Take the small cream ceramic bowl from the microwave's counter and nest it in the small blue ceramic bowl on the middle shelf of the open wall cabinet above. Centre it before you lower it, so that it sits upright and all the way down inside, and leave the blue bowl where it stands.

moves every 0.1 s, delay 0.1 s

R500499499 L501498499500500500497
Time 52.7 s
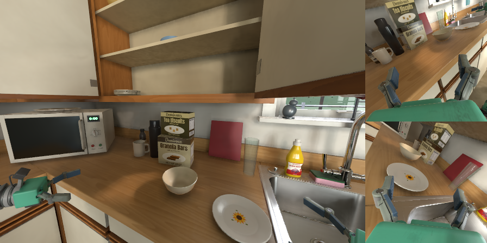C510 R566575316442507581576469557116e628505228 L397575353588507547547509412116e383496307

L504497498500501500500
L508495497501502501488
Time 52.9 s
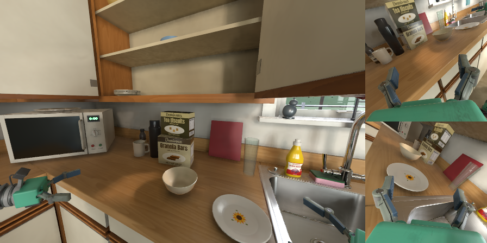C510 R566575316442507581576469557116e628505228 L397575353588507547546509412116e384496307

R501498498 L517491494502505501500
L528486492503508501477
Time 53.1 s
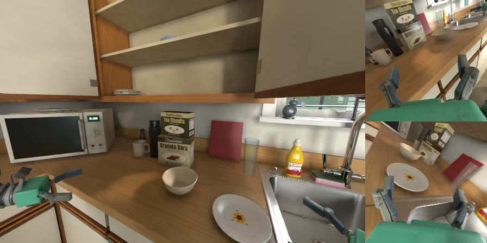C510 R566575316442507581576469557116e628505228 L400574352589507544543511411104e385494307

L537481491504510502500
L544478489504512503487e528481497
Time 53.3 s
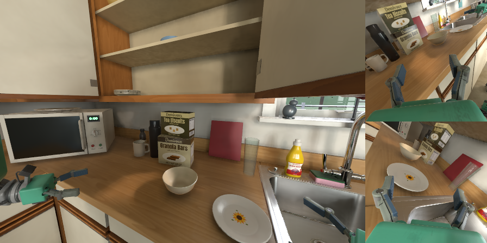C510 R566575316442507581576469557116e628505228 L408571350592507538537514408092e389491306

L548477488505513503500e532481497
L549477488505514503488e531482495
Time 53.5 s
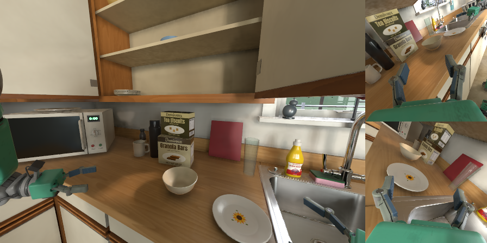C510 R566575316442507581576469557116e628505228 L418566348595508530528518406079e396486305

L548479489505514503500e529484494
L548481490505514502490e529486495
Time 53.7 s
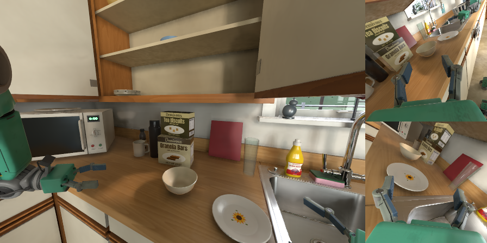C510 R566575316442507581576469557116e628505228 L428562346598509520518521404068e402483303

L548487493505514502500e529492499
L549494498505514503493e528497505
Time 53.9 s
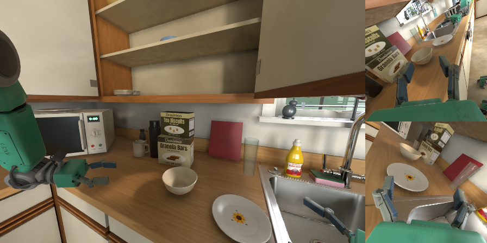C510 R566575316442507581576469557116e628505228 L438559344599510510507525403058e408480303

L549502503505514503500e527503512
L549508506504514502492e527509518
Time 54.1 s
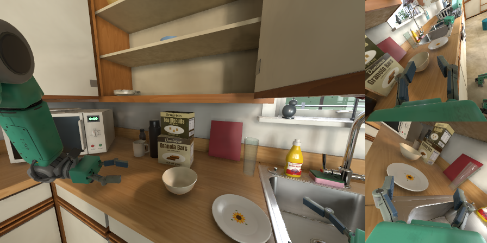C510 R566575316442507581576469557116e628505228 L449560345599513500497529404050e414480305

L549513508504514503500e529514521
L549514510505514503495e530515521
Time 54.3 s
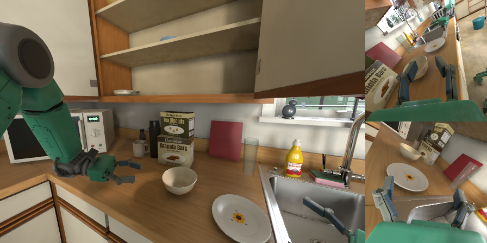C510 R566575316442507581576469557116e628505228 L459562347598515490486531406042e420483308

L546513509505512502500e529516519
L540511507504511502500e526515516
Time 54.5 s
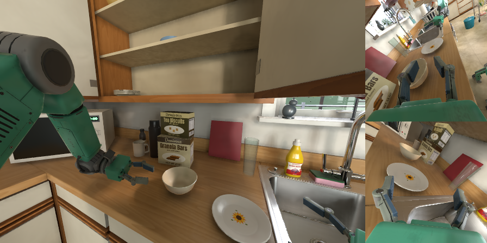C510 R566575316442507581576469557116e628505228 L469566349597517481476534409037e426486312

L530508505503508502500e521512511
L519504504503505501500
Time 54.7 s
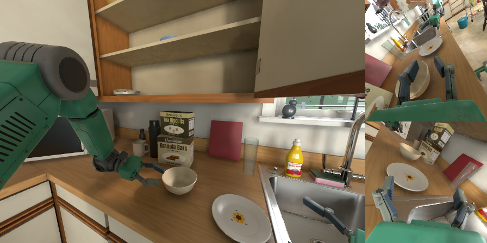C510 R566575316442507581576469557116e628505228 L476568350595519474469535412037e431488314

L509502502
L503500500501500500497
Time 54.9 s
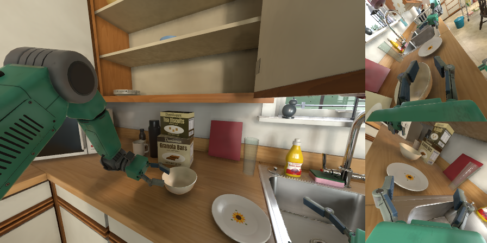C510 R566575315442507581576469557116e627505228 L479568351594519473467537413037e432489315

L500499499500500500500
hold
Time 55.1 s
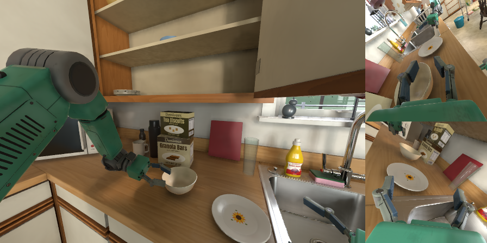C510 R566575315442507581576469557116e628505228 L479568351594519473467537413037e432489315

hold
L499499500
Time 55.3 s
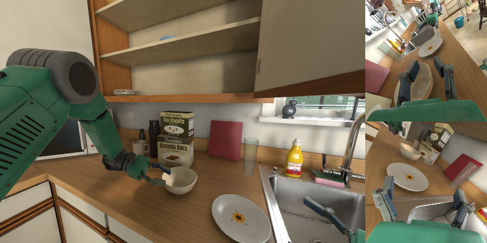C510 R566575316442507581576469557116e628505228 L479568351594519473467537413034e432489315

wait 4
L499498499
L499497498
L499497498
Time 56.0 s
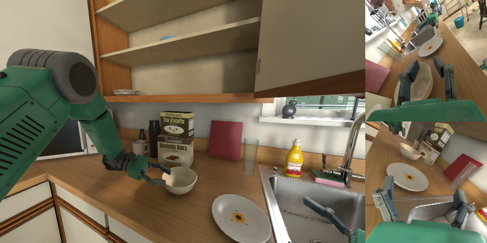C510 R566575316442507581576469557116e628505228 L479568351594519473467537413034e432489315

hold
hold
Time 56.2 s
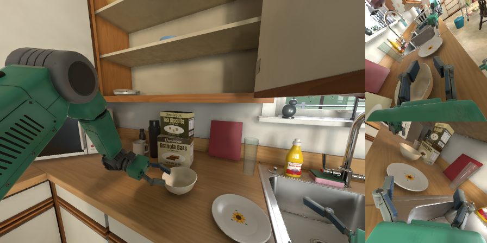C510 R566575316442507581576469557116e628505228 L479568351594519473467537413034e432489315

L501504500
L504510502
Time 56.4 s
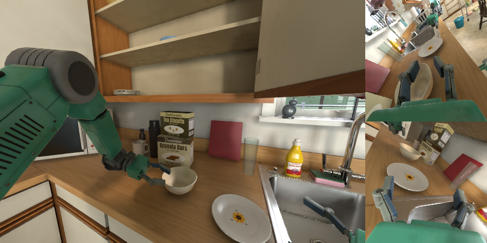C510 R566575316442507581576469557116e628505228 L479568351594519473467537413034e432489315

L507517504
L508522505e508518516
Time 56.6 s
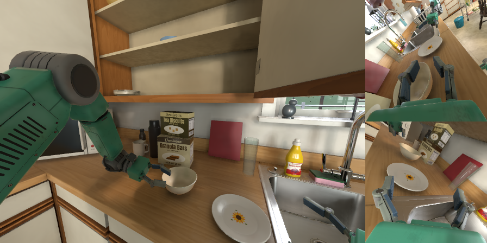C510 R566575316442507581576469557116e628505228 L480571352594519473467537413034e433492318

L507521505e508518515
L505517505500499500466e506515512
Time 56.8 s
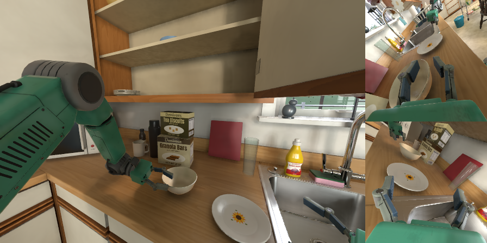C510 R566575316442507581576469557116e628505228 L482577353594519473467537413034e434496321

L502510503
L500505501
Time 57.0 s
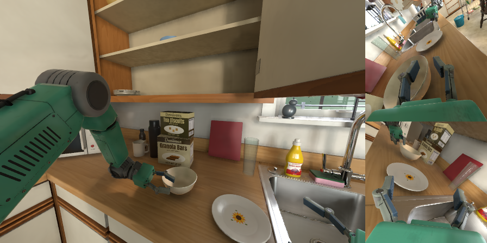C510 R566575315442507581576469557116e628505228 L483580354594519473468536413034e435498323

hold
L500499499
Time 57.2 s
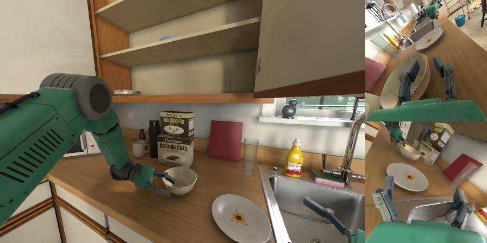C510 R566575315442507581576469557116e628505228 L483581354595519473468536413032e435499323

hold
hold
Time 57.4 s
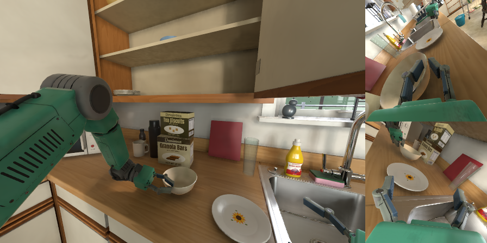C510 R566575315442507581576469557116e628505228 L483581354595519473468536412005e435499323

hold
hold
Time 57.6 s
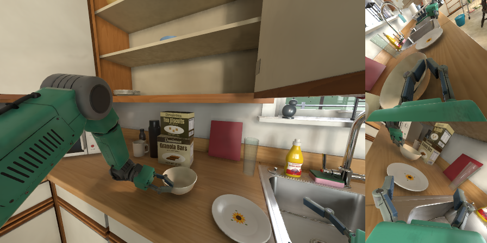C510 R566575315442507581576469557116e628505228 L483581354594519473468536412005e435499323

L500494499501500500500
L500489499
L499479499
